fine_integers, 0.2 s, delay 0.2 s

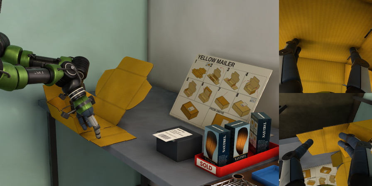R 372 -186 841, 37 13 -92, -2 99 14, 66, tips 0 -42 145, 12 42 147, -12 41 147. L 451 65 817, 19 0 -98, -9 100 -2, 126, tips 0 76 145, 12 -75 146, -12 -74 146. Base. Camera -318 -1533 1398, 54 80 -27, 83 -56 0
37202,-18593,84073,160,27575,1966,6640,0,-4188,14547,1152,4242,14666,-1151,4082,14664,45144,6541,81699,-1281,29460,-140,12610,0,7554,14516,1151,-7526,14611,-1151,-7394,14603,0,0,0

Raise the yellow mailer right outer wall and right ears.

32466,-25664,82105,-257,25322,425,6588,0,-4195,14542,1151,4072,14665,-1151,4156,14666,44908,6703,80883,-1261,29468,96,11758,0,6676,14919,1152,-5179,15234,-1152,-7386,14610,-1,8,2
